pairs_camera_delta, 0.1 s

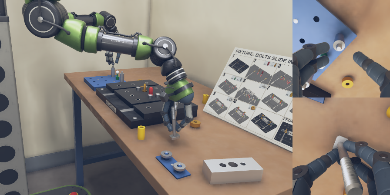R 93 91 825, -5 94 33, -79 -24 56, 0, tips 0 -9 144, 12 11 147, -12 1 143. L -179 -202 1465, -5 94 33, 47 -27 84, 36, tips 0 27 146, 12 -26 147, -12 -26 147. Base. Camera 413, 5 -94 -33

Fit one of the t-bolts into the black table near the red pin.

R: position x=-9 y=-21 z=+5 rotation rx=+0.0 ry=-0.3 rz=+0.2 grip=+1 thumb thumb_x=+0 thumb_y=+10 thumb_z=-4 index index_x=+0 index_y=-15 index_z=-6 middle middle_x=+0 middle_y=-2 middle_z=-1 | L: position x=+0 y=+0 z=+0 grip=+1 thumb thumb_x=+0 thumb_y=+0 thumb_z=+0 index index_x=+0 index_y=+0 index_z=+0 middle middle_x=+0 middle_y=+0 middle_z=+0 | base forward=+0 left=+0 turn_left=+0.0
